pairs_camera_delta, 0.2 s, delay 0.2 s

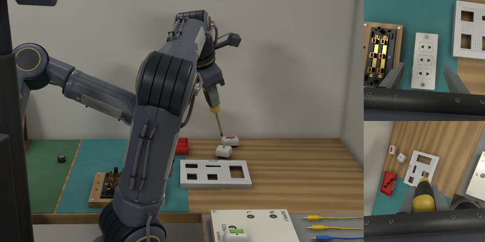R 73 -60 1396, 22 66 72, 41 61 -68, 29. L -76 136 1498, -2 66 75, 100 0 3, 76. Base. Camera 726, 0 -94 -35

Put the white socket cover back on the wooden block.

R: position x=+0 y=+0 z=+0 rotation rx=+0.0 ry=+0.0 rz=-0.1 grip=-29 | L: position x=+1 y=+10 z=+14
